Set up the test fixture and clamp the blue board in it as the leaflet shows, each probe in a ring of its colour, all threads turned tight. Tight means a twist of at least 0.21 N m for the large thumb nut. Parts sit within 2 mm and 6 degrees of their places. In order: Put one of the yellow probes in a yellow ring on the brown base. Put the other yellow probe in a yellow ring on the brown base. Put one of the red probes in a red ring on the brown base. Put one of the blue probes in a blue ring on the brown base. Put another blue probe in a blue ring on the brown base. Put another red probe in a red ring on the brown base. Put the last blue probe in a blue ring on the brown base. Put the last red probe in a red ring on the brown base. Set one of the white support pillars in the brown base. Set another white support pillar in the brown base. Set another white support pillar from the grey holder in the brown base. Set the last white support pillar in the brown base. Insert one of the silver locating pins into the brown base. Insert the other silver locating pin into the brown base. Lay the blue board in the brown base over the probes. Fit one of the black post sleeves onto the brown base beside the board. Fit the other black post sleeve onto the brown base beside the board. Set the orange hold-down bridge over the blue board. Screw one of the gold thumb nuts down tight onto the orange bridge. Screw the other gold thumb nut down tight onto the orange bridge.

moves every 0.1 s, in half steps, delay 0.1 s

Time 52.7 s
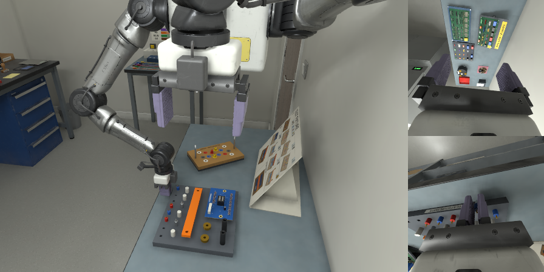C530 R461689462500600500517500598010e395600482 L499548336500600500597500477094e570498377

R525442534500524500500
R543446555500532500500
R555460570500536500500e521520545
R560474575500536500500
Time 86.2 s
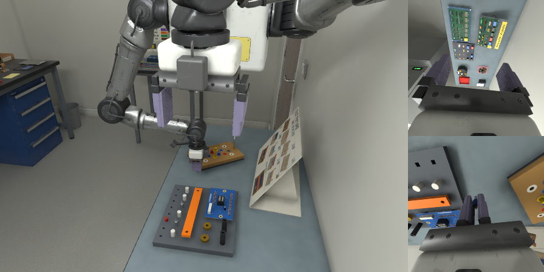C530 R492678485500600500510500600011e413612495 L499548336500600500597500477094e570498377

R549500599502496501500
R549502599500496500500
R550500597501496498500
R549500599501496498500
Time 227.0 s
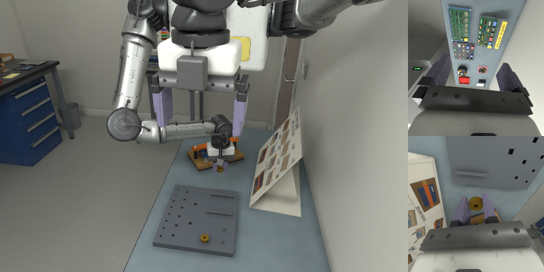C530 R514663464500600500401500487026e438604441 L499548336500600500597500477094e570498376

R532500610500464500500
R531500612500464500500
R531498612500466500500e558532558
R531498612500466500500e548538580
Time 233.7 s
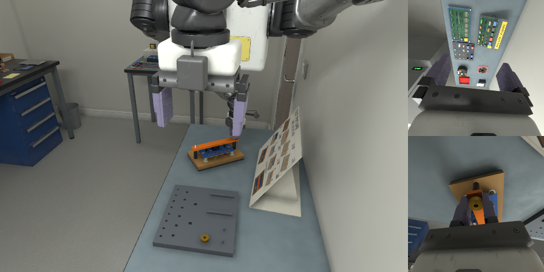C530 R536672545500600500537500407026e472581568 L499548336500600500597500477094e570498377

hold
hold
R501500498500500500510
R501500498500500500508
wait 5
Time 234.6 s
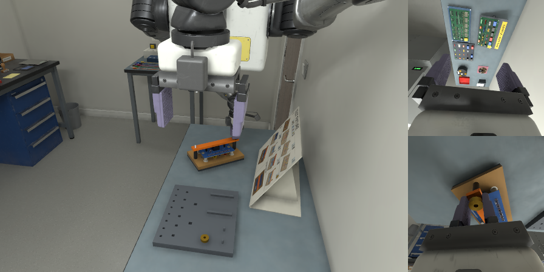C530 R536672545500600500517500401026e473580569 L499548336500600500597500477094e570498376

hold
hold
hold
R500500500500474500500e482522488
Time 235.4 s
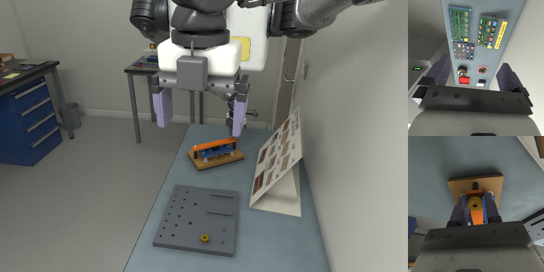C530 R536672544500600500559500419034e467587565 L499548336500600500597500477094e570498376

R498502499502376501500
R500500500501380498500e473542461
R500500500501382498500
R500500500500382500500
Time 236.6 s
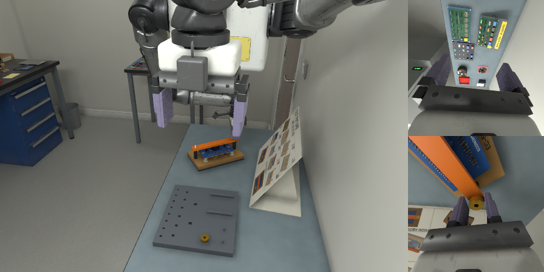C530 R536672544500600500486500599034e456611536 L499548336500600500597500477094e570498377

R501500498500378500500e511528429
R500500500500378500500
R501500498500378500500
R500500500502378501500
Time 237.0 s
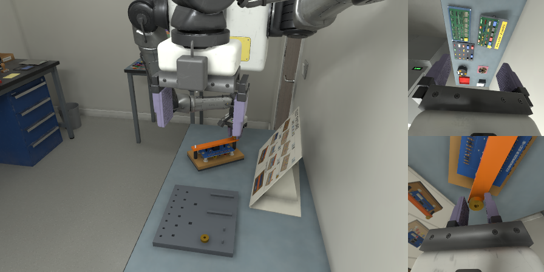C530 R536672544500600500414500551034e458617522 L499548336500600500597500477094e570498377

R500500500502378501500e530516423
R500500500501378498500
R501500498501382498500
R500500500502400501500e528500451
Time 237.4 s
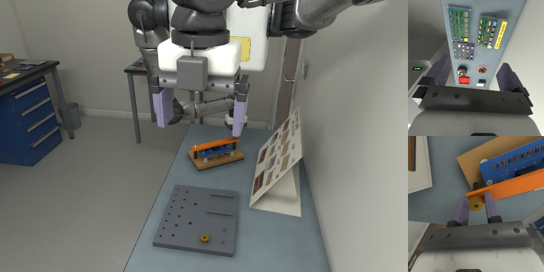C530 R536672544500600500403500475034e464620506 L499548336500600500597500477094e570498377

R502500501502444501500
hold
R500500500500500500500
hold
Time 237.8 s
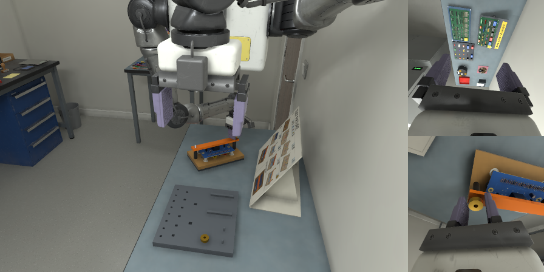C530 R536672545500600501432500426034e467620500 L499548336500600500597500477094e570498376

R500500500500500500482
hold
hold
hold
hold
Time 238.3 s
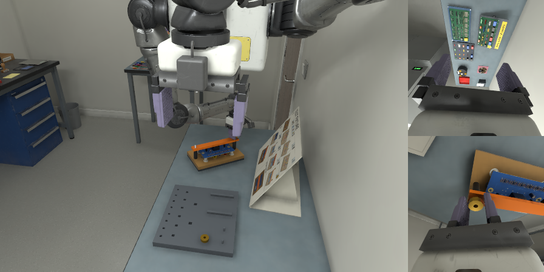C530 R536672545500600501432501426028e467620500 L499548336500600500597500477094e570498376

hold
R501500498500520500500e488500523
R501500498500564500500
R500500500500604500500
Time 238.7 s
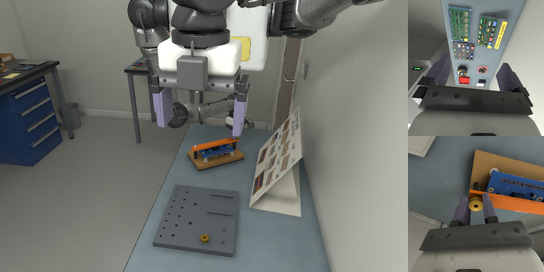C530 R536672545500600501431501427027e466620502 L499548336500600500597500477094e570498377

R500500500499620502500
R500500500499622502500
R500500500500624500500
R502500501500624500500
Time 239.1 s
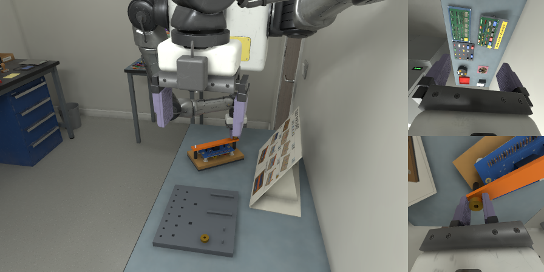C530 R536672544500600500400500492026e459618517 L499548336500600500597500477094e570498376

R502500501500622500500
R502500501500622500500
R503500499500622500500e498472563
R503500499500622500500
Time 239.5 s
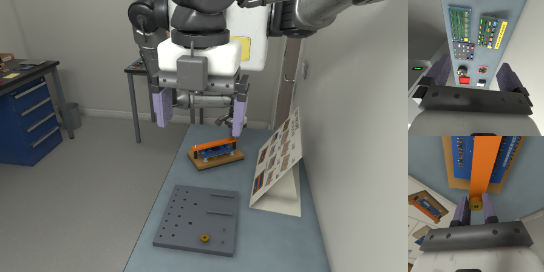C530 R536673544500600500440500580026e456613532 L499548336500600500597500477094e570498376

R503500499500622500500
R503500499500624500500e508466557
R504500497500624500500
R504500497500622500500
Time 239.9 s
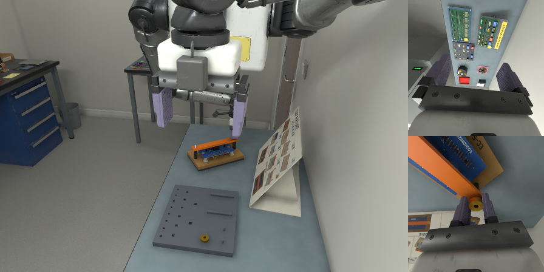C530 R535673545500600500525500597026e457606545 L499548336500600500597500477094e570498377

R504500497500622500500
R504500497500624500500e520462543
R502500496500624500500
R502500496500622500500
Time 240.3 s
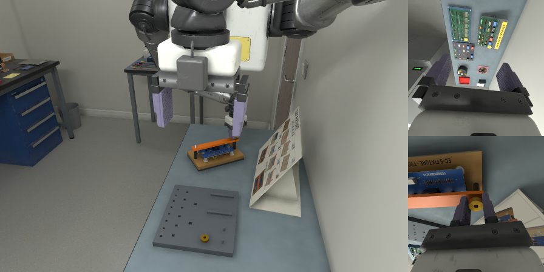C530 R536673545500600500591500541026e460598556 L499548336500600500597500477094e570498377

R502500496500622500500
R502500496500622500500e529460531
R500500496500622500500
R500500496500624500500
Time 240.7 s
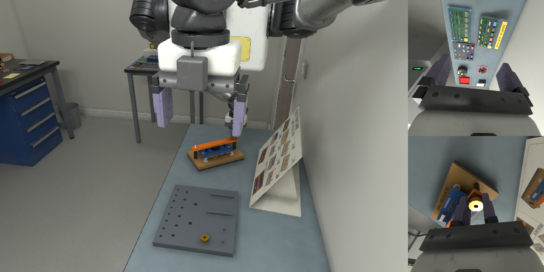C530 R536673545500600501589500455026e466589564 L499548336500600500597500477094e570498376

R500500496499624502500e535460523
R499500497499604502500
R499500497499558502500
hold
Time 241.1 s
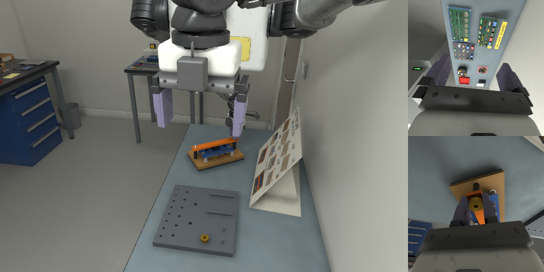C530 R536673545500600500525500403026e473580569 L499548336500600500597500477094e570498376

R499500497500502500500
hold
hold
R498500499500500500500
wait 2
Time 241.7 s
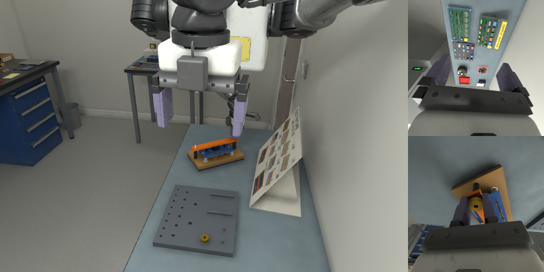C530 R536673545500600500516500401026e474579569 L499548336500600500597500477094e570498377

hold
R498500499500498500510
R498500499500498500508
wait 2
R504500502500488500500e489512494
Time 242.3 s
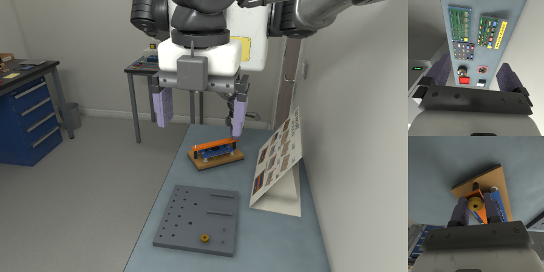C530 R536673544500600500516500401036e474579569 L499548336500600500597500477094e570498376

R503498499500444500500e466540479
R498500499500400500500
R498500499500380500500e461550468
R502500501501378498500
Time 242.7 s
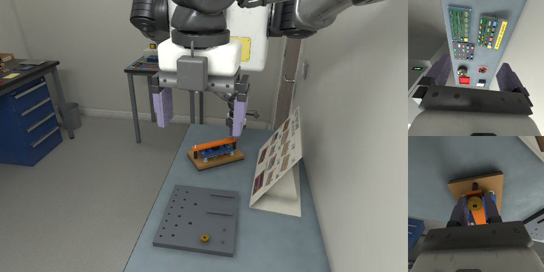C530 R536673544500600500551500414034e468586566 L499548336500600500597500477094e570498377

R500502500500378500500
R500500500500378500500e472542463
R502500501502380501500
R498500499502382501500
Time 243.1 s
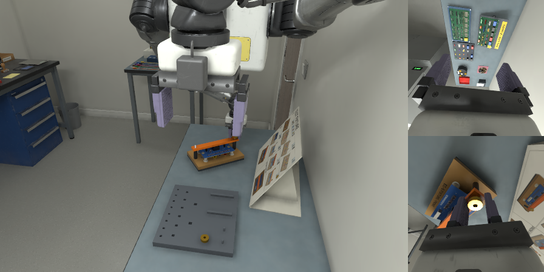C530 R536673544500600500599500486034e462595559 L499548336500600500597500477094e570498377

R500500500501380498500
R500500500501378498500
R500502500500378500500
R500500500500378500500
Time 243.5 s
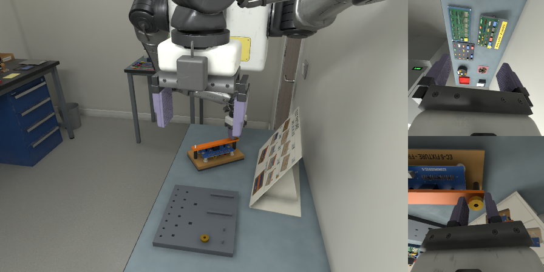C530 R536673544500600500574500567034e458602550 L499548336500600500597500477094e570498377

R500500500500378500500
R500500500502378501500e494536438
R503500499502378501500
R501502498500378500500
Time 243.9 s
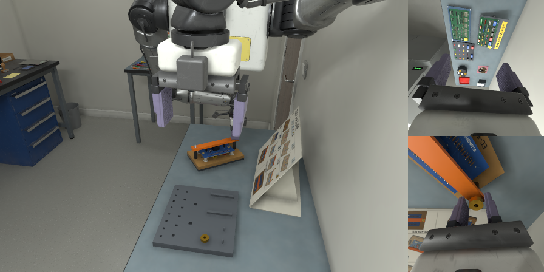C530 R536672545500600500494500600034e456610539 L499548336500600500597500477094e570498376

R500500500501378498500
R500500500501378498500e508528430
R500500500500378500500
R501500498500378500500
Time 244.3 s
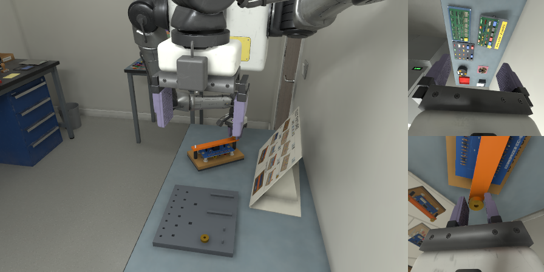C530 R536673545500600500419500558034e457616525 L499548336500600500597500477094e570498376

R500500500502378501500
R500500500502378501500e531514421
R502500501500378500500
R501500498500386500500
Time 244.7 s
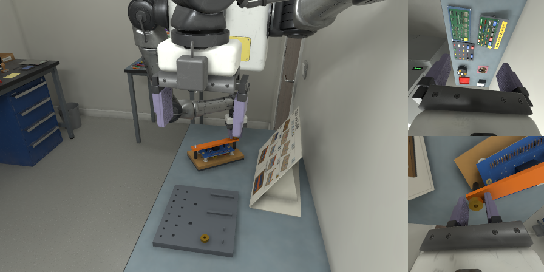C530 R536673545500600500404500473034e462620510 L499548336500600500597500477094e570498376

R500500500502426501500
hold
hold
hold
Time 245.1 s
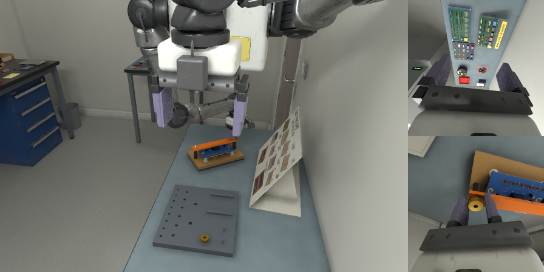C530 R536673544500600500432500426034e468620500 L499548336500600500597500477094e570498376

R500500500500500500482
hold
hold
hold
hold
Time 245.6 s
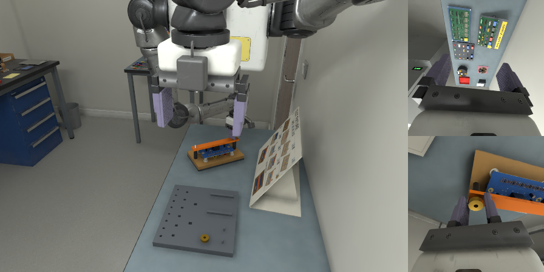C530 R536673545499600500432500426028e468620500 L499548336500600500597500477094e570498376

hold
R501500498500508500500
R501500498500550500500e474500541
R501500498500596500500
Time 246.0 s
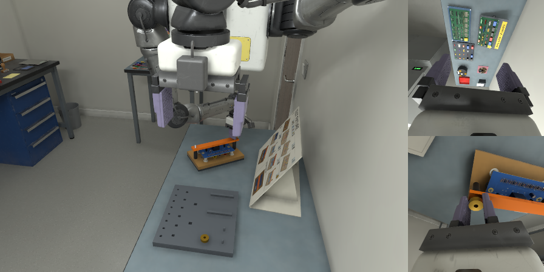C530 R536673545499600500431500428027e467620501 L499548336500600500597500477094e570498377

R500500500500618500500
R500500500500622500500
R500500500500624500500
R501500498500624500500
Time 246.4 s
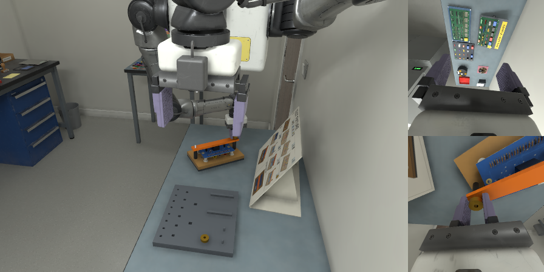C530 R536673544500600501400500497027e460619516 L499548336500600500597500477094e570498377

R503500499499622502500e487476568
R503500499499622502500
R503500499500622500500
R503500499500622500500
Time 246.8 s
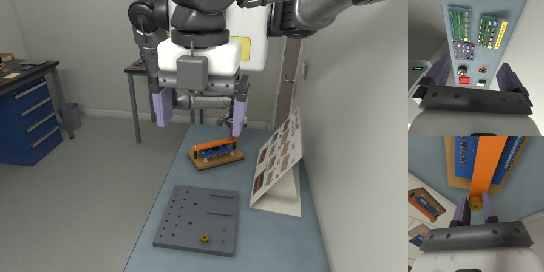C530 R536673545500600500435500576027e456614531 L499548336500600500597500477094e570498377

R503500499500624500500e503468558
R503500499500622500500
R503500499500622500500
R504500497500622500500
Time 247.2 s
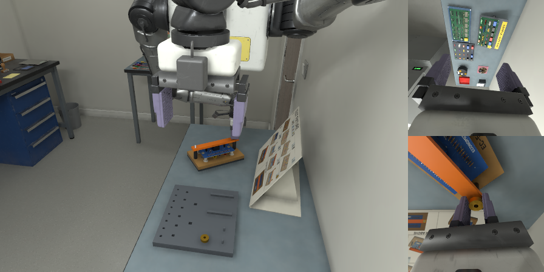C530 R536673545500600500518500598027e457607544 L499548336500600500597500477094e570498376

R502500496500622500500e516464547
R502500496500624500500
R502500496500624500500
R502500496500624500500e524460540
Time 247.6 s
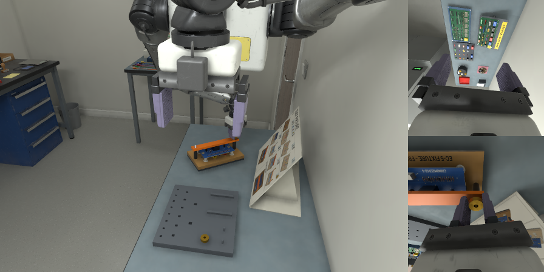C530 R536673545500600500588500547027e460598555 L499548336500600500597500477094e570498377

R502500496500622500500
R502500496500622500500
R501500498499622502500e531460530
R501500498499624502500
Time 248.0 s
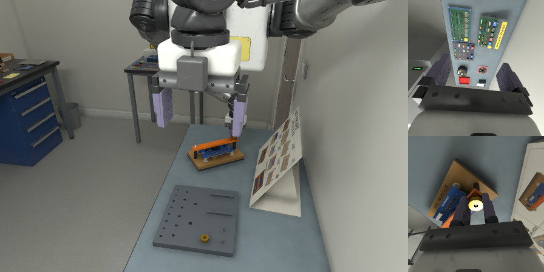C530 R536673545500600501592500461027e465589563 L499548336500600500597500477094e570498377

R501500498500622500500
R501500498500614500500e534460521
R501500498500574500500
hold
